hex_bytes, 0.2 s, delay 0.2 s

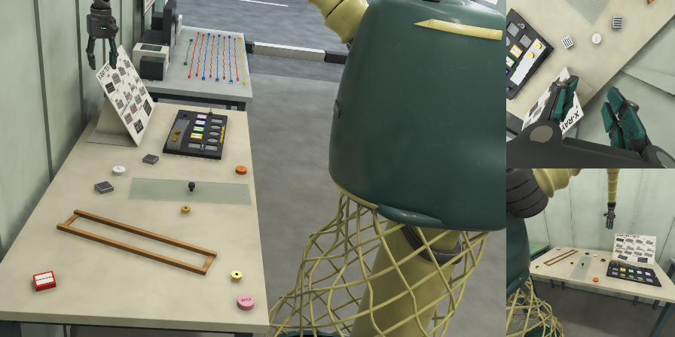R -430 495 1496, 1 100 -1, -88 0 -47, 52. Base. Camera 835, 6 48 87, 99 -13 0

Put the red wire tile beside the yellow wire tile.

9E98E18D2800800800889800800800
